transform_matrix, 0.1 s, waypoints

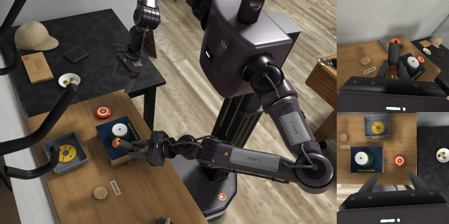R 455 -121 203, 35 8 -93, 23 -97 0, 90. L 492 170 163, 71 -51 -48, -48 -85 20, 29. Base. Camera 681 708 1047, -32 -57 -76, -93 36 12
right matrix: 0.908 0.227 0.352 0.455 0.214 -0.974 0.078 -0.121 0.360 0.005 -0.933 0.203; gripper: 0.090
left matrix: 0.514 -0.481 0.711 0.492 -0.089 -0.854 -0.513 0.170 0.853 0.200 -0.482 0.163; gripper: 0.029
base: 0.000 0.000 0.000

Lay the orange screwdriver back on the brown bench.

right matrix: 0.899 0.217 0.380 0.453 0.203 -0.976 0.078 -0.155 0.388 0.007 -0.922 0.147
left matrix: 0.683 -0.320 0.657 0.488 -0.136 -0.939 -0.316 0.201 0.718 0.127 -0.685 0.118; gripper: 0.000
base: -0.001 0.001 0.000
